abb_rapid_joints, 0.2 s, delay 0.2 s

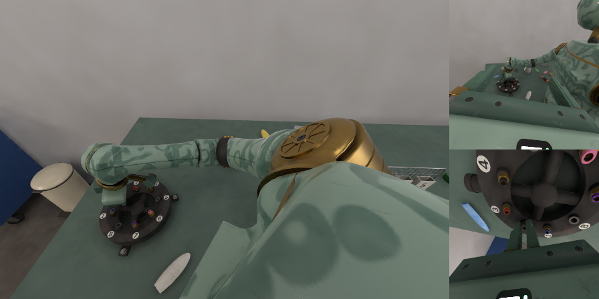R joints 50 32 -51 108 76 -115 45, 519 -164 61, 37 3 -93, -67 70 -25, 10. L joints 21 48 30 129 -72 94 -63, 314 240 408, 10 -99 -7, -99 -10 -12, 110. Torso joints 339. Base. Head -61 44. Camera 105 -72 529, 35 -63 -69, -87 -48 0
T_ROB_R: MoveAbsJ [50.0,31.8,-50.9,107.6,75.7,-115.5,44.9], vmax, fine, tool0;
T_ROB_R: g_MoveTo 10.0;
T_ROB_L: MoveAbsJ [20.6,48.0,30.0,128.9,-71.8,94.1,-63.1], vmax, fine, tool0;
T_ROB_L: g_MoveTo 110.0;
Set_torso [339.1];
Set_base [0.0,0.0,0.0];
Set_head [-61.0,44.0];

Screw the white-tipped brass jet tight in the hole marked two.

T_ROB_R: MoveAbsJ [45.3,28.1,-44.1,107.3,73.7,-119.7,92.7], vmax, fine, tool0;
T_ROB_R: g_MoveTo 7.2;
T_ROB_L: MoveAbsJ [20.4,48.0,30.0,128.8,-71.9,94.1,-63.3], vmax, fine, tool0;
